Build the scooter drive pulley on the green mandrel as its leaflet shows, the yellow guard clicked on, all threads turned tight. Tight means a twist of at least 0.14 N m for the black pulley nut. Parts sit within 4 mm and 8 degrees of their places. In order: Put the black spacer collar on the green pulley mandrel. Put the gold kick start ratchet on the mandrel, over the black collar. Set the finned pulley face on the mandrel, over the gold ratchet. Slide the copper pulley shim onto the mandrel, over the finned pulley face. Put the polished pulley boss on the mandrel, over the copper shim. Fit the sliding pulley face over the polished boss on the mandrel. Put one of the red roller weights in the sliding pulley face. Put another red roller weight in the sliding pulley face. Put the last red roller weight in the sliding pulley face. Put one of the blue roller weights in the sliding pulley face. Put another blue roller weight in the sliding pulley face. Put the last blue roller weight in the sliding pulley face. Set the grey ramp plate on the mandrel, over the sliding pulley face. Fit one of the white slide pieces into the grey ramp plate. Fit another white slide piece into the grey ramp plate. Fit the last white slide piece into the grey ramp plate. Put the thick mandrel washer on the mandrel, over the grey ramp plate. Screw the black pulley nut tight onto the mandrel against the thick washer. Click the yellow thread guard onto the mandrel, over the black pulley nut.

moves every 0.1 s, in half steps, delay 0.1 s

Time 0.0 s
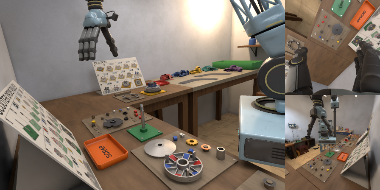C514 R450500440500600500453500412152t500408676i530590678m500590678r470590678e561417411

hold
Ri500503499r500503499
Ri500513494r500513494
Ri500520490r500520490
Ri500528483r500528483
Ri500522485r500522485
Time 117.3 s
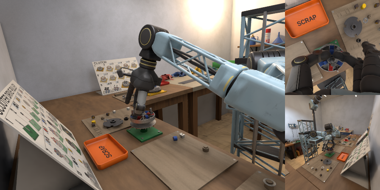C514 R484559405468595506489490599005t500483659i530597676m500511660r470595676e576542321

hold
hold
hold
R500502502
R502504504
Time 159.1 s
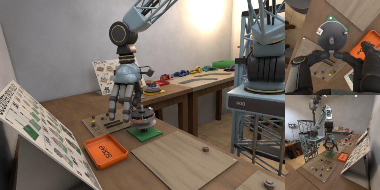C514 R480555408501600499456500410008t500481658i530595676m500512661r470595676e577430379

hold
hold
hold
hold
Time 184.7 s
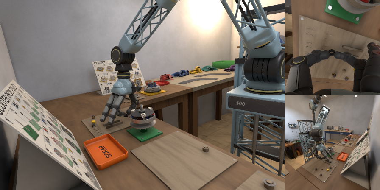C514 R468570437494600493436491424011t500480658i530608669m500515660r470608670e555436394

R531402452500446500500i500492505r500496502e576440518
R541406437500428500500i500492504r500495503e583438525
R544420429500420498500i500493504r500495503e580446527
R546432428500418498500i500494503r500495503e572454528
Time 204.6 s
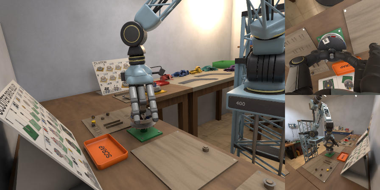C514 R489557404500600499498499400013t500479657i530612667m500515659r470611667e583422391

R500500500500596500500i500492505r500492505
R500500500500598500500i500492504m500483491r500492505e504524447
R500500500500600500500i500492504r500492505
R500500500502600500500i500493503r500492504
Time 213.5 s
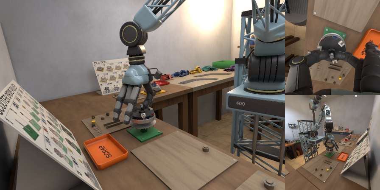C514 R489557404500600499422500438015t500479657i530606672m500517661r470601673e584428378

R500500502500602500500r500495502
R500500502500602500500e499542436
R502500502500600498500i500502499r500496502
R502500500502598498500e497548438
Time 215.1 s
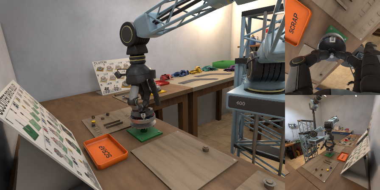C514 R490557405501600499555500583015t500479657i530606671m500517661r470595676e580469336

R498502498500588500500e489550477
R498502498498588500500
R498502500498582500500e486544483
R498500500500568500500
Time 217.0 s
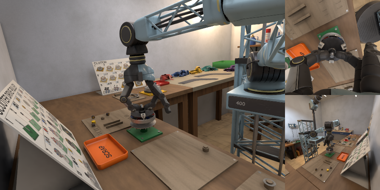C514 R490557405501600499599499512014t500479657i530606671m500517661r470595676e578482330

Rt500499500m500501500
R498500502500494500500
R500500502500478500500t500499500i500500501m500501500e500492504
R500500502500460500500t500498500i500498502m500501500
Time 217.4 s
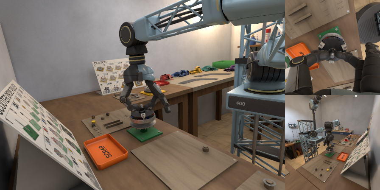C514 R490557405501600499598499520017t500478657i530607671m500519661r470595676e578481331

R500502500500438500500t500497500i500499501m500503500e508468513
R500500500498420500500t500493500i500506496m500506499r500509496e510458517
R500498502500410500500t500495500i500513491r500517491
R500498502500410502500t500498500i500509494m500503499r500519489e511450523
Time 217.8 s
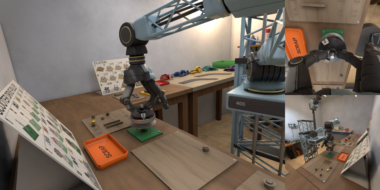C514 R490557405501600499574500568026t500473657i530610669m500523660r470603673e579473335

R500500500500410502500i500512490r500515490
R500500500500408500500t500501501i500509492r500512491e509452527
R500500500500408500500i500508493r500510492
R498498500500410500500i500505496r500507494e508450533
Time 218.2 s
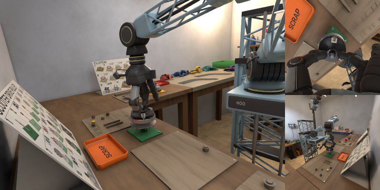C514 R489557405501600499515501599027t500474658i530622659m500524660r470620661e581462341

R500498500500410500500i500503498r500504496
R498500500500410500500r500502498e508452537
R500500500500408500500
R500498500500406500500r500501499e507450542
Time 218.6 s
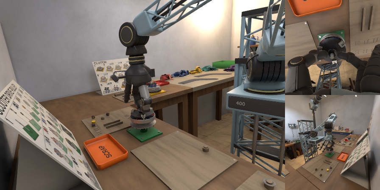C514 R489557405501600499458501591027t500474658i530624658m500524660r470624657e582454347

R500498500500406500500i500501499
R498500500500406500500e505452548
R500500498500404500500
R500498498500404500500i500502498e506454554
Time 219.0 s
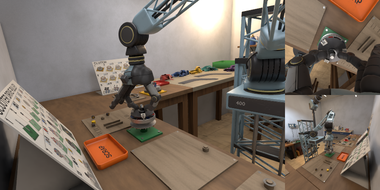C514 R489557405501600500406501534027t500474658i530623658m500524660r470624657e584440360

R500498500498402500500e504456554
R500500500498402500500
R500500500500402500500
R500498500500402500500e502464554
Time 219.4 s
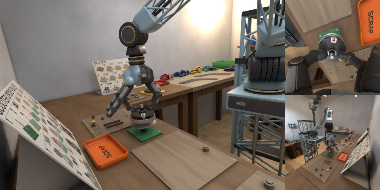C514 R489557405501600499407500463027t500474658i530623659m500524660r470624657e584431372

R500498498500402500500
R502500498500402500500e500470552
R502500500498402500500
R502500500498402500500e500476550
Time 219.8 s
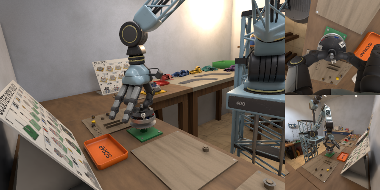C514 R489557404501600499455500411027t500474658i530623659m500524660r470624657e584425384

R500498502500402502500
R502498500500402500500
R500498500500402500500e497484543
R500500502500402500500
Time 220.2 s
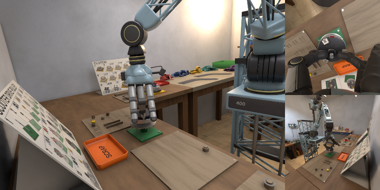C514 R489556405500600500526500403027t500474658i530623659m500524660r470624657e583421394

R502500500500414500500
R500500502500434500500e497494525
R500500500500460500500
R500500498500482500500
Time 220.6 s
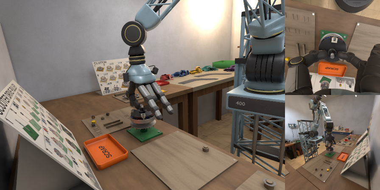C514 R490557404500600500569500428027t500474658i530623659m500524660r470624657e583419399

hold
hold
Ri500502498
R500500500498504500500t500504500m500496500
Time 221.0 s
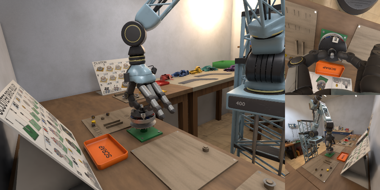C514 R490556405500600500571500429027t500474658i530623659m500524660r470624657e583419399

Rt500505500m500495500
R500500502m500495500
Rt500504500m500495500
Rt500503500m500495500
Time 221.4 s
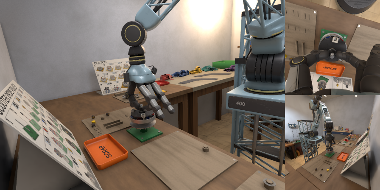C514 R489557405500600499570499428017t500478658i530622659m500519660r470624657e582419400

Rt500498500m500498500
Rt500505496i500501499m500489494r500497503
R500500500500502500500t500513492i500497502m500478486r500494505
R500500500500518500500t500519488i500494505m500471479r500493506
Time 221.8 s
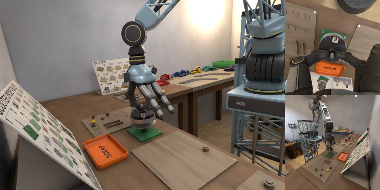C514 R490557405500600499569499428013t500480657i530620661m500516659r470622659e583419400

R498498500500542500500t500517490i500493506m500472481r500492506
R498498500500566500500t500519490i500494504m500471481r500492506e502508468
R498498500500584500500i500495503r500492506
R498500500502594500500i500495503m500470480r500492505
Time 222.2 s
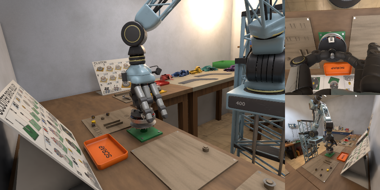C514 R489557405500600499532499405012t500481657i530610668m500516660r470613666e583421394

R498500500500596500500t500518489i500493504r500492505
R498500500500596500500i500492505r500492505e503520453
R498500500500598500500i500493504m500470479r500492505
R498500500500600500500i500495503r500492504e502526443
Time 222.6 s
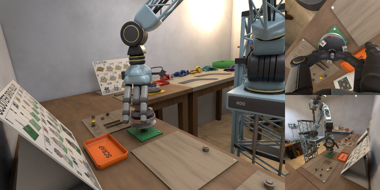C514 R489557405500600499462499407012t500481657i530602673m500516660r470603672e584424385

R498500500500600500500
R498500500500600498500i500497501r500495502
R498500500500600498500e499536440
R498500500500600500500
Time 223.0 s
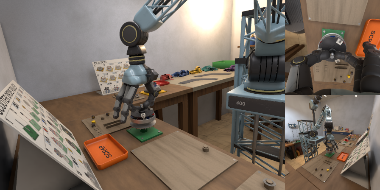C514 R489557405501600499410500457012t500481657i530598675m500516660r470597675e584430373

R498500500502600500500i500497501r500498501e501542436
R498500500500600500500
R498500500502598500500e497548438
R498500502500596500500
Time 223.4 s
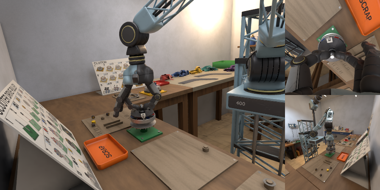C514 R489557405500600499404500529012t500481657i530596676m500516660r470595676e584439361

R498500502500596500500e494554444
R498500502500596500500
R498500500502596498500e492558447
R498500502500594498500
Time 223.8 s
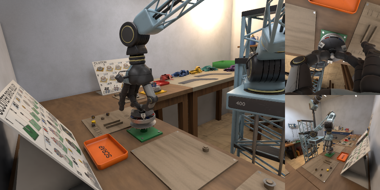C514 R489557405500600499446501584012t500481657i530596676m500516660r470595676e583450350

R500500502500592500500e491554457
R500500502500592500500
R500500500502592500500e490558461
R500500502500582498500
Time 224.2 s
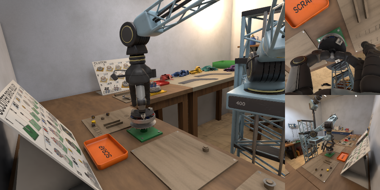C514 R490557405500600499511501599011t500481657i530596676m500516660r470595676e582461341

R500500502500566500500e491542475
R500500502500546500500
hold
R498500502500506498500
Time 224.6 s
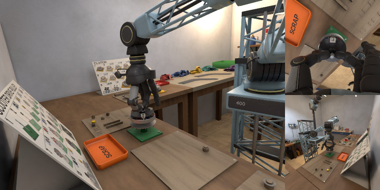C514 R490557405500600499544501590012t500481657i530596676m500516660r470595676e581467337

hold
hold
R500500500500514500500
R500500500500528500500
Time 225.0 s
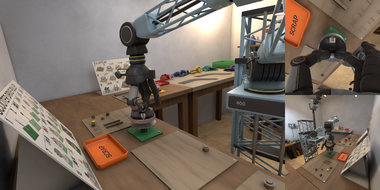C514 R490557405500600499547501588012t500481657i530596676m500516660r470595676e580468337

R500500500500536498500
R500500500500536498500e495524489
R500500500500536500500
R500500500500536500500
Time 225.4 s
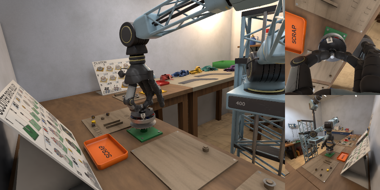C514 R490557405500600499566501575012t500481657i530596676m500516660r470595676e580470336

R500500500500538500500
R500500500502534500500e495524489
R500500500500522498500t500518489i500499500m500469477
R500500500500510498500
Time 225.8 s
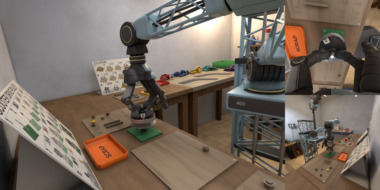C514 R490557405500600499582500557012t500481658i530595676m500516660r470595676e579475333

hold
hold
Rt500514492m500475484
Rt500505497m500491495
R500498500500502500500t500499500m500499500
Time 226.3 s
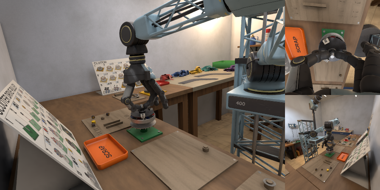C514 R490557405501600499582500557012t500481658i530594676m500516661r470595676e579475333

R500494500m500501500
R500480500t500499500
R496462502t500498500m500501500
R477442513t500497500i500510495m500503500r500510495e486482518
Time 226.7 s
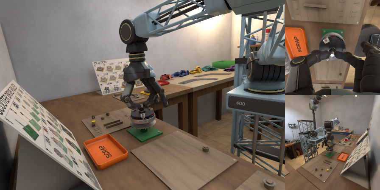C514 R489553405500600499583500556014t500479658i530594676m500517661r470595676e580473334

R453436526500502500500t500494500i500520489m500507499r500517491e461484531
R420460541t500494500m500508499r500517490e427494545
R395492554500502500500t500495500i500515490r500516489e400508556
R384520559i500512491m500503500r500514489e388524561
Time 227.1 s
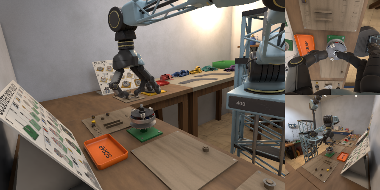C514 R474544413501600499584500555028t500474658i530614665m500525660r470613666e566472343

R386534559500502500500i500510492r500511492e391534565
R390544557r500507495e399540566
R391552555498502504500i500503497e405546565
R395562552498502504500e411550564
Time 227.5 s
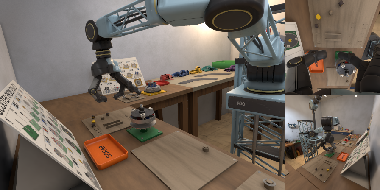C514 R451552424502600499584499554030t500472658i530623658m500526660r470624657e543480357

R401568551i500501499e417554566
R413578546r500502498e428558560
R428582536500502504500r500502498e443556549
R454572521e463546528
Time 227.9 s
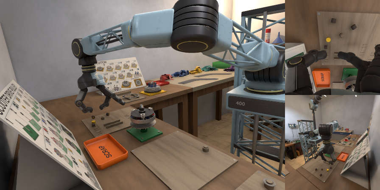C514 R432568434502600499585499553030t500472658i530624657m500526660r470623659e527492370

R477554511
R492530503r500503497
hold
hold
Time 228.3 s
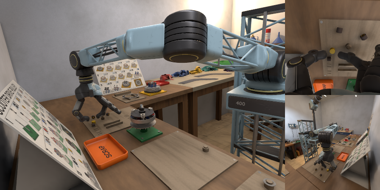C514 R429575435500600499585500553030t500472658i530625657m500526660r470623659e525497371

hold
R500504500500500500500t500502500m500498500r500502498
R502508500t500505500m500495500
R502510500
